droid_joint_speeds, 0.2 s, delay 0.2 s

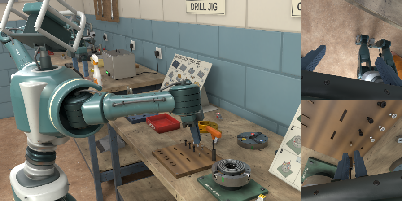R joints 98 46 -105 102 -98 84 113, 488 -241 88, 13 -17 -98, 82 57 1, 13. L joints 16 123 14 127 -47 93 -143, 269 318 312, 0 0 -100, 0 -100 0, 110. Torso joints 394. Base. Camera -267 -1117 628, 51 80 -31, 83 -55 -7

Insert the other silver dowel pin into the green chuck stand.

[-0.05, -0.04, -0.12, -0.04, -0.06, -0.14, 0.04, 0.88, 0.00, -0.03, -0.04, 0.04, -0.04, -0.03, 0.02, 0.00, 0.018, 0.000, 0.000, 0.00]
